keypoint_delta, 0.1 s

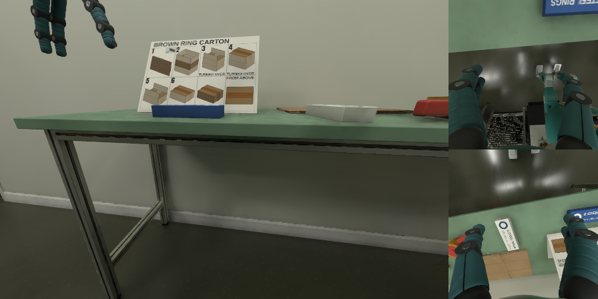R 167 -190 287, 0 100 0, -96 0 28, 126, tips 0 -75 146, 12 74 147, -12 74 147. L -272 -102 329, 0 100 0, 96 0 -28, 126, tips 0 75 145, 12 -74 147, -12 -74 147. Base. Head 16 18. Camera 44, 0 31 95, 100 0 0

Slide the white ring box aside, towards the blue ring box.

R501500500499500500499500500 L501500500499500500499499500 B514479506
